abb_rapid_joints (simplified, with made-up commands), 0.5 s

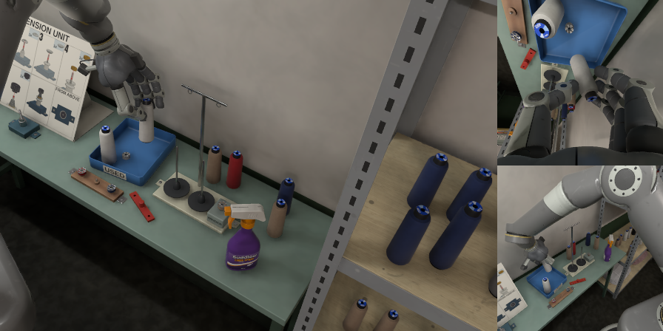R joints -32 40 16 92 -60 66 14, 570 335 849, 29 -28 -92, 77 63 5, 27, tips 0 -13 174, 30 33 178, 0 37 183, -30 33 178. Torso joints 667. Camera 129 -537 1642, 49 52 -70, 79 -60 10
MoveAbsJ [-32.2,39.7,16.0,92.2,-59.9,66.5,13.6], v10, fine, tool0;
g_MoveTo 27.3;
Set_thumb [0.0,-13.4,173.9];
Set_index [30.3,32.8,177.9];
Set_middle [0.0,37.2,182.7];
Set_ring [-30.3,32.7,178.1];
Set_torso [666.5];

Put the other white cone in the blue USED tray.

MoveAbsJ [-32.0,36.2,14.2,103.5,-63.3,48.2,32.8], v100, fine, tool0;
g_MoveTo 12.9;
Set_thumb [0.0,-2.3,169.0];
Set_index [30.3,32.7,178.2];
Set_middle [0.0,19.7,179.2];
Set_ring [-30.3,32.8,177.7];
